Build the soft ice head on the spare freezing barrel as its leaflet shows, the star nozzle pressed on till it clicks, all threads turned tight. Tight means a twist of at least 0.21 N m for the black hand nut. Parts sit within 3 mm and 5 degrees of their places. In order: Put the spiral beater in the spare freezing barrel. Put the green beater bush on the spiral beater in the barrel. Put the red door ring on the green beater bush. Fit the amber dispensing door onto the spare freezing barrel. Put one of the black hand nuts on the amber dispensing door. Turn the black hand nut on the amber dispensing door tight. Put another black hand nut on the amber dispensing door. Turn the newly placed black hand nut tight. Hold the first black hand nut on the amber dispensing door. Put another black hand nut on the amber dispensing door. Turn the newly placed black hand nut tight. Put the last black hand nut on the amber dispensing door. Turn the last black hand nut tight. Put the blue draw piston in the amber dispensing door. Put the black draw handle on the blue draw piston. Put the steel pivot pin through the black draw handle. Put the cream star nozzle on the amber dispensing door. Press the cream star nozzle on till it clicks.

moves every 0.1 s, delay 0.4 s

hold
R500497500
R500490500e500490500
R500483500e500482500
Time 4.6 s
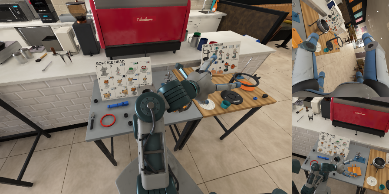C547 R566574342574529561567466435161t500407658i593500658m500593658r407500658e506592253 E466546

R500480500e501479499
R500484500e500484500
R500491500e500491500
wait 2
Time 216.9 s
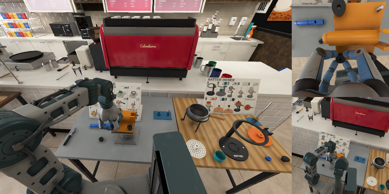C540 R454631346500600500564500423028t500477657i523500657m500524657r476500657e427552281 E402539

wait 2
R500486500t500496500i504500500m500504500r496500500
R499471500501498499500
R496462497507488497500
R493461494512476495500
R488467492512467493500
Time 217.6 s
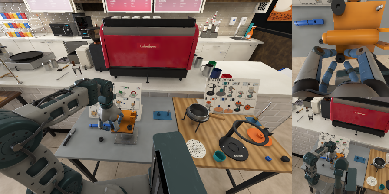C540 R454631346500600500564500423038t500472657i529500657m500529657r471500657e427552281 E402539

R485477494509462492500
R483488496506460492500
R481497497504460492500e499500479
R481506498502460492500
R481513498501459492500
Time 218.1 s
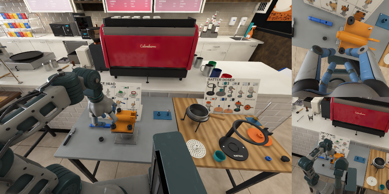C540 R450613344505599516588503453046t500468657i532500658m500533657r467500657e421552268 E402539

R482518500500459492500
R483522501500459492500
R484526501500459492500
R484530502499460492500
R485533503499460492500
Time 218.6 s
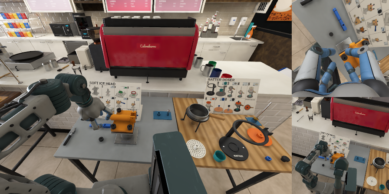C540 R439615343503597525594489533046t500467657i532500658m500533657r467500657e420552257 E402539

R486536503499459492500
R487540503499460493500
R488542504499461493500
R490542505500465494500
R491540506500471496500
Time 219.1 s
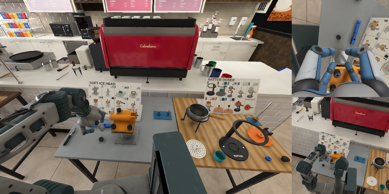C540 R432630344499597524550480584046t500467657i532500658m500533657r467500657e422552258 E402539

R494535505500480497500
R497528505500488498500
R498515502500494499500
R499505501
R500500500
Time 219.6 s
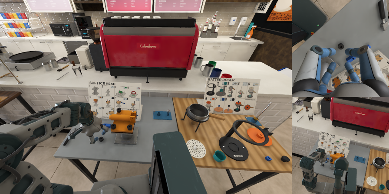C540 R426652347495598520489479597046t500467657i532500658m500533657r467500657e424552270 E402539

hold
hold
hold
R500499501
hold
hold
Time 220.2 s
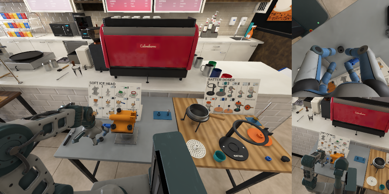C540 R425658348495598520481479596046t500467657i532500658m500533657r467500657e424553276 E402539

hold
R498511507491500498500
R496523513484500496500
R495531514485500496500
R497531507491500497500
R499526501
R500520501499500500500
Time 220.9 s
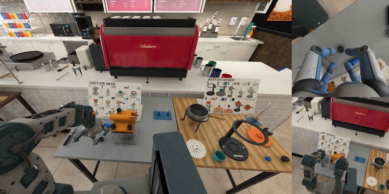C540 R425659349496599516481484597046t500467657i532500658m500533657r467500657e424553281 E402539

R500511500
hold
hold
hold
Rt500506500i494500500m500495500r506500500
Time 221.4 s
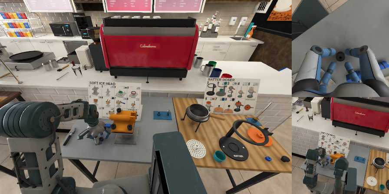C540 R424673352500600500481500598046t500467657i532500658m500533657r467500657e423559299 E402539

Rt500512500i488500500m500489500r512500500
Rt500512500i488500500m500489500
Rt500510500i489500500m500489500r511500500
Ri494500500m500495500r505500500
Rt500505497i491500496m500492496r508500496
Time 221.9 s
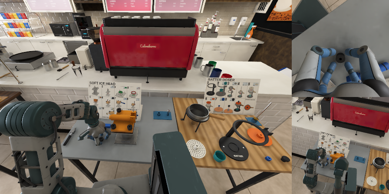C540 R424674352500600500481500598042t500470657i530500658m500531657r469500657e423560299 E402539

Rt500516491i475500485m500476486r524500486
Rt500524484i463500473m500463474r537500474
Rt500526484i461500472m500462473r538500473
Rt500526484i461500471m500461472r539500472
hold
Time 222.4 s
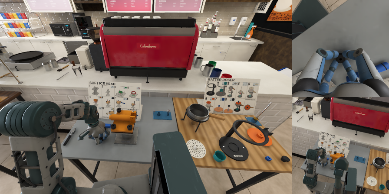C540 R424674352500600500481500598024t500479658i521500658m500523658r478500658e423560299 E402539

Rr539500471
R500500500i461500470
R500498500
R500486503502498500500
R499471506504497500500
R499460511507494499500
R500454518510491499500
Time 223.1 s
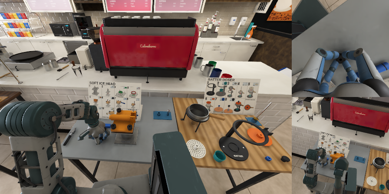C540 R424674352500600500481500598021t500481656i520500657m500521657r480500657e423560299 E402539

R502449523511488498500
R506446525510487498500
R509445527509486497500
R513447529508486496500
R518449530507485494500
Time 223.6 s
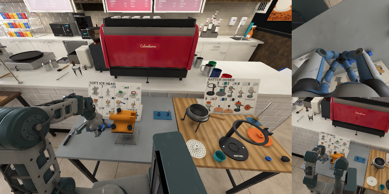C540 R424656358500599512470488595021t500481656i520500657m500521657r480500657e423555289 E402539

R523451530506485494500
R529454529504486493500
R535458528502486492500
R542464526500486492500
R549469523498487493500
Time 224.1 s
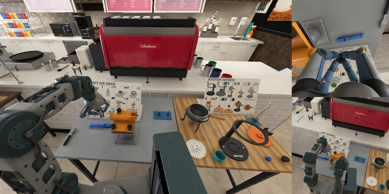C540 R431627373502596528445478581021t500481656i520500657m500521657r480500657e424553284 E402539

R555479516494487494500
R558490508491487495500
R556505497488488498500
R551518488487490500500
R538528481487492502500e518510519
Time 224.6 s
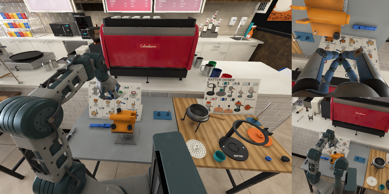C540 R452607386508595529424487564021t500481656i520500657m500521657r480500657e429553296 E402539

R523531479488494504500e514509513
R511529483490496504500t500525485m500461471e509506509
R507524489493498503500e506503507
R502514495
R500504498499500500500
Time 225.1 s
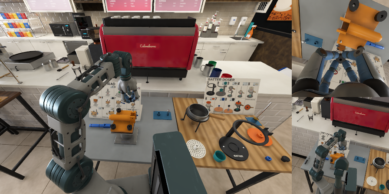C540 R478616380503600507412499548021t500481656i520500657m500521657r480500657e443557312 E402539

hold
hold
R499505500
R499511500
R500513500
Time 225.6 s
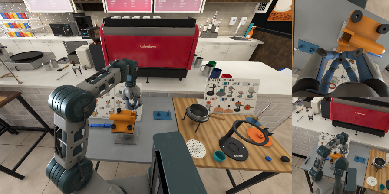C540 R480623377500600500412500547021t500481656i520500657m500521657r480500657e444558313 E402539

R500513500
R500512500
R499510501500503500500
R499507501500519500500
R499503501500534500500
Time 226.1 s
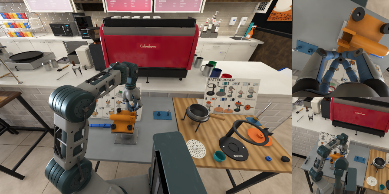C540 R479627377500600500412500547021t500481656i520500657m500521657r480500657e444559314 E402539

R499501502500526500500
R499501502500510500500
R499501502500502500500
hold
hold
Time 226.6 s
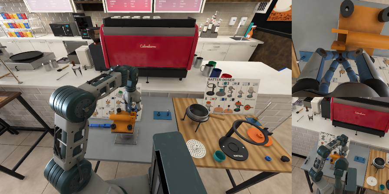C540 R479630377500600500430500571021t500481656i520500657m500521656r480500657e444559314 E402539

Rt500519489i468500479m500469480r531500480
Rt500507497i488500495m500489495r511500495
Rt500499500i501500500m500501500r499500500
Rt500497500i503500500m500503500r497500500
Rt500495500i505500500m500505500r495500500
Rt500494500i506500500m500506500r494500500
Rt500494500i506500499m500504500
Rt500497501i503500500m500502501
R500499500r499500500
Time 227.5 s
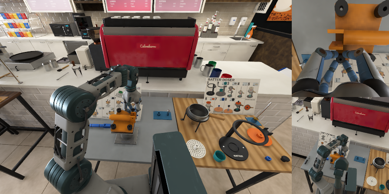C540 R479630377500600500433500574026t500478657i522500658m500523657r478500657e444559314 E402539

R500494500
R500489499
R500488499
R501489500
R501493500
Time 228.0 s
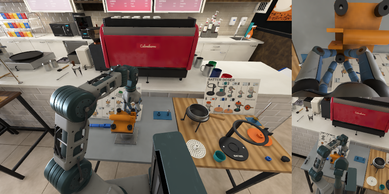C540 R479631377500600500433500574037t500472657i528500657m500528657r472500657e444559314 E402539

hold
hold
hold
Rt500513500i488500500m500488500r511500500
hold
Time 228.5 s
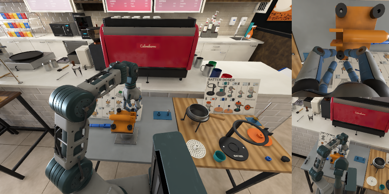C540 R479625377500600500433500574037t500472658i528500657m500528658r472500657e444559314 E402539

Rt500513500i488500500m500487500r512500500
R500500500500498500500m500494499
R500500500500486500500t500504500i494500500m500495500r505500500
R500500500500473500500t500502499i499500499m500498499r501500499
R500500500500467500500t500506497i492500496m500491496r507500496
R500500500500468500500t500501500i498500500m500498500r503500500
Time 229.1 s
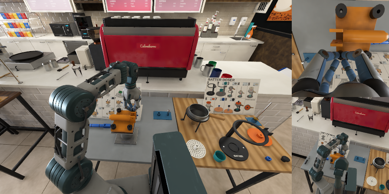C540 R479625377500600500433500574012t500485658i517500658m500516658r483500657e444559314 E402539

R500500500500480500500r502500501
Rt500499501m500501501
R500500500500499500500
hold
hold
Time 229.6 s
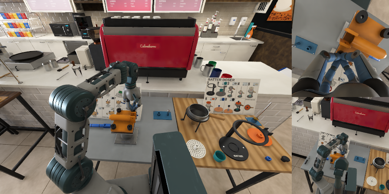C540 R479626377500600500406500535004t500489657i513500657m500512657r487500657e444558314 E402539

R500505500
R500509500500504500500
R500507500500523500500
R499506500500544500500
R499506500500554500500
R499506500500556500500
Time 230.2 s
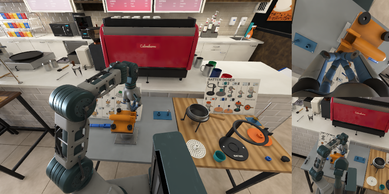C540 R479626377500600500405500532006t500488658i513500658m500513658r487500658e444558314 E402539

R499506501500557501500
R499506501500557501500
R499506501500557501500
R499506501500557500500
R499506501500556500500t500499500
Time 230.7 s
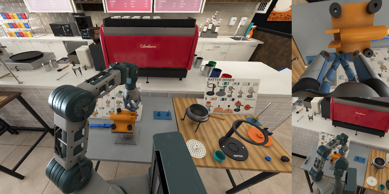C540 R479627377501600500451500587005t500488658i513500658m500513658r487500658e444558314 E402539

R499506501500556501500i498500500
R500506502500557501500i498500500r502500500
R500506501500557500500i499500500
R500506501500557500500i499500499
R499506501500557500500r502500499
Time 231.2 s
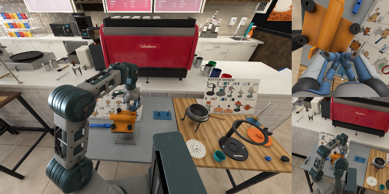C540 R479627377500600500558500582006t500488657i512500658m500512658r487500658e444558314 E402539

R499506501500557501500t500501500
R499506502500556500500i499500500
R500506501500556500500i499500500
R500506501500557500500i499500500m500499500r501500500
R500506501500557500500i501500500
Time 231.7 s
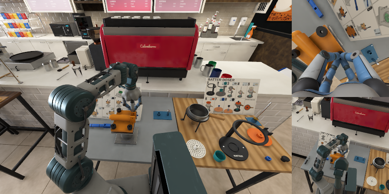C540 R479627377500600500600500492006t500488657i512500657m500513658r488500658e444558314 E402539

R500506501500557500500i501500500
R500506501500557500500i501500500
R500505501500553500500i499500500m500498500
R500501501500534500500i499500500
R500496501500510500500
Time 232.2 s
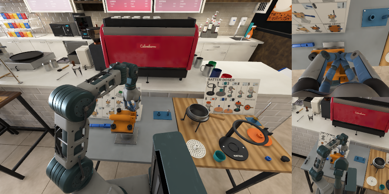C540 R479627377500600500553500415006t500488657i512500657m500513658r488500657e444558314 E402539

R499496501500480500500r501500500
R500497500500458500500m500499500r501500500e499502499
R500499499500448500500
R500500500500446500500m500500499
R500500500500446500500
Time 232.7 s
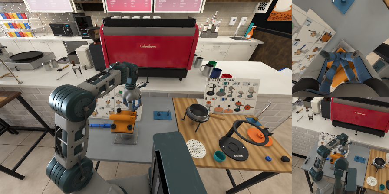C540 R479626377500600500487500401006t500488658i513500658m500512658r487500658e444558314 E402539

R500500500500446500500
R500500500500446500500
R500500500500446500500m500499500
R500500500500446500500
R500500500500445500500
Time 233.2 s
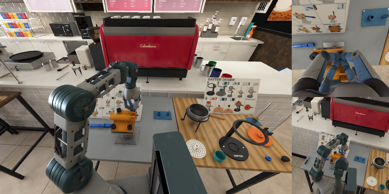C540 R479625377500600500569500427006t500488658i513500658m500513658r487500658e444558314 E402539

R500500500500446500500
R500500500500446500500e501503502
R500500500499446500500
R500500499499446500500
R500500500500446500500
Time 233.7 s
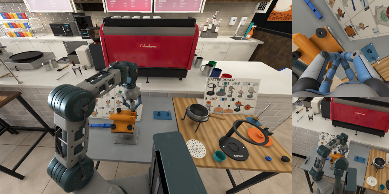C540 R479625377500600500598500518006t500488658i513500658m500513658r487500658e444558313 E402539

R500500500500446500500
R500500500500446500500
R500501500500446500500
R500500500500446500500
R500500500500446500500
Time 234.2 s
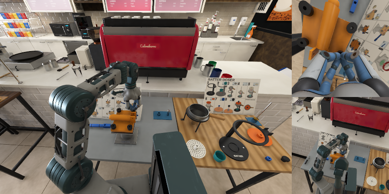C540 R479626377500600500538500592006t500488658i513500658m500513658r487500658e444558313 E402539

R500500500500446500500
R500500500500446500500
R499500500500446499500
R500500500500446499500
R500500500500445500500
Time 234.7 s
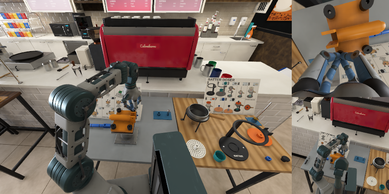C540 R479626377500600500443500582006t500488658i513500658m500513658r487500658e445558314 E402539

R500500500500446500500
R500500500500446500500
R500500500500449500500
R500500500500468500500
hold
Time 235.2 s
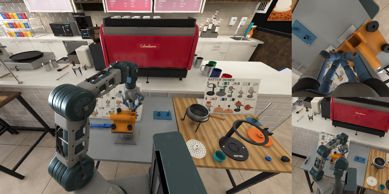C540 R479626377500600500400500496006t500488658i513500658m500513658r487500658e445557314 E402539

hold
R500500499500500500500
hold
hold
R500505500e499504500
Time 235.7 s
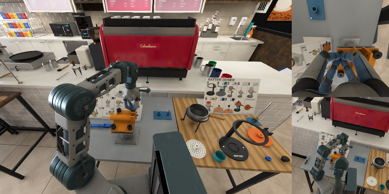C540 R479626377500600500425500434006t500488658i513500658m500513658r487500658e445557314 E402539

R500509500500504500500
R500508500500522500500
R500506500500542500500
R500506500499553500500
R500506500499555500500
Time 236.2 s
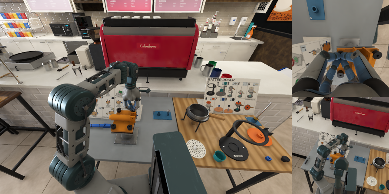C540 R479626377500600500425500434006t500488658i513500658m500513658r487500658e444558314 E402539

R500506500499555500500r500500499
R500506500500555500500
R499506500500555501500
R499506501500555501500
R499506501499555501500t500500499r501500500
